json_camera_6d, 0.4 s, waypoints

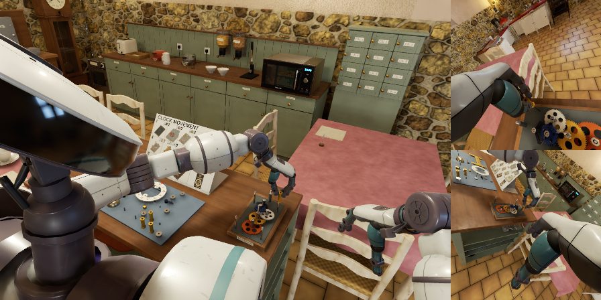R 364 260 743, -3 87 50, -21 -49 84, 119, tips 21 -14 152, 30 130 154, 6 130 155. L 223 169 1112, -1 87 50, -100 0 -2, 6, tips 21 -44 153, 34 -71 154, 8 -71 155. Base. Camera 837, 3 -86 -50
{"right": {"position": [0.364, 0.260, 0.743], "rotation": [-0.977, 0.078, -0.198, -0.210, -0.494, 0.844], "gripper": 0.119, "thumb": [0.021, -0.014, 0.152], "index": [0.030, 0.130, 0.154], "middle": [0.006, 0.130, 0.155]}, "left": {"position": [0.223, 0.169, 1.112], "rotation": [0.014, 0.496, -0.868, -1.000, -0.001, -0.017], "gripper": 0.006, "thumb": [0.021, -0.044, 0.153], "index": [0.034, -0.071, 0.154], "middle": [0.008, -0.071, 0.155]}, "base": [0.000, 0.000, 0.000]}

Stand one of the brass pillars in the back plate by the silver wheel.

{"right": {"position": [0.364, 0.260, 0.743], "rotation": [-0.977, 0.078, -0.198, -0.210, -0.494, 0.844], "gripper": 0.119, "thumb": [0.021, -0.014, 0.152], "index": [0.030, 0.130, 0.154], "middle": [0.006, 0.130, 0.155]}, "left": {"position": [0.221, 0.181, 1.118], "rotation": [0.014, 0.504, -0.864, -1.000, 0.001, -0.016], "gripper": 0.000, "thumb": [0.021, -0.048, 0.152], "index": [0.033, -0.069, 0.154], "middle": [0.009, -0.068, 0.154]}, "base": [0.000, 0.000, 0.000]}
